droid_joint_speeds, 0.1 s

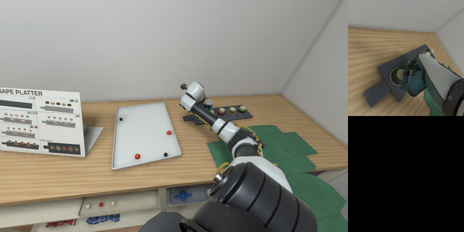R joints 11 56 87 19 -98 89, 377 -651 50, 0 1 -100, -10 -99 0, 5, tips 17 32 106, 18 60 107, 6 45 64, -10 43 57, -22 42 51. Torso joints 338. Base. Head -46 40. Camera 70 -67 586, 50 -55 -67, -72 -69 3

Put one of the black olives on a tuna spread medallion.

[-0.01, -0.03, -0.04, -0.03, 0.05, 0.00, 0.97, 0.000, 0.000, 0.000, 0.000, 0.000, 0.000, 0.000, 0.000, 0.000, 0.000, 0.000, 0.000, 0.000, 0.000, 0.000, 0.000, 0.000, 0.000, 0.00, 0.00, 0.00]
